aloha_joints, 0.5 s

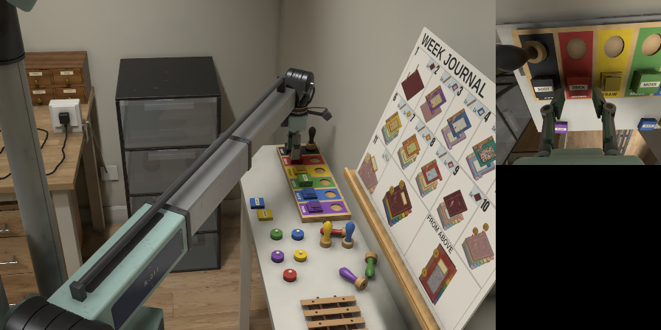R joints -72 93 266 272 0 -93 57, 361 946 907, 0 0 -100, 26 -97 0, 48. Torso joints 588. Base. Camera 402 -551 1788, -10 84 -53, 99 14 3
[-1.253, 1.628, 0.266, 0.272, 0.002, -1.628, 0.989, 0.50, 0.588, 0.000, 0.000, 0.000]

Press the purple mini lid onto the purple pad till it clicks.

[-1.367, 1.632, 0.254, 0.260, 0.001, -1.632, 1.195, 0.50, 0.588, 0.000, 0.000, 0.000]
